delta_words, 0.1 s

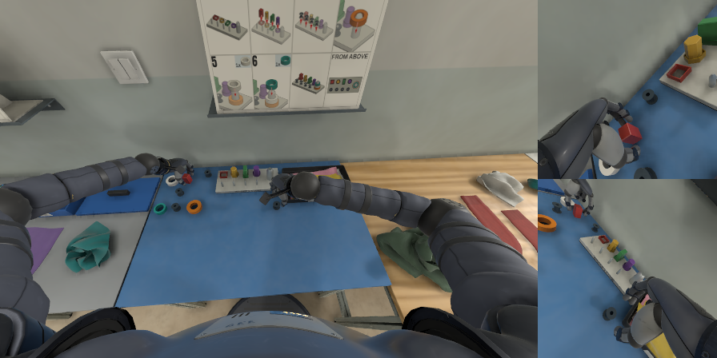R 38 560 353, 0 100 0, -37 0 93, 48, tips 15 15 124, 24 78 126, 6 78 125, -10 40 66, -21 39 60. L -366 626 496, -1 100 -1, -18 -1 -98, 44, tips 15 -18 124, 24 -76 126, 6 -76 125, -10 -40 66, -21 -39 60. Base. Head 0 52. Camera 657, 0 79 62, 100 0 0

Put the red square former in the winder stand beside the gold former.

Rt500500500i500500500m500500500r500500500l500500500 L right 0 close 7t500495500i500506500m500505500r500500500l500500500 B500500500 E500500
